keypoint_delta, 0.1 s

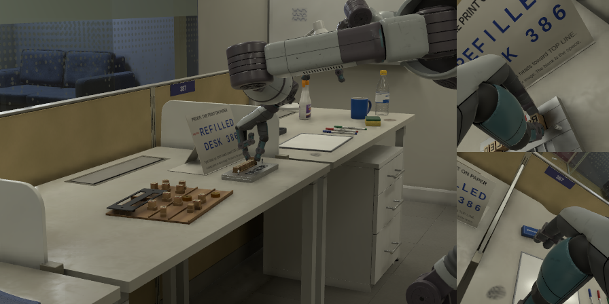R 331 268 2579, 0 100 0, -81 0 59, 119, tips 21 -14 152, 30 130 154, 6 130 155. L 76 509 2381, 1 98 -17, 92 -8 -38, 4, tips 22 -40 153, 24 -72 155, 9 -56 78. Base. Camera 555, 0 20 98, 100 0 0

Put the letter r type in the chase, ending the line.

R500500500i500500500 L500501499494501509502499505t502486496i502514496m500500500 B500500500
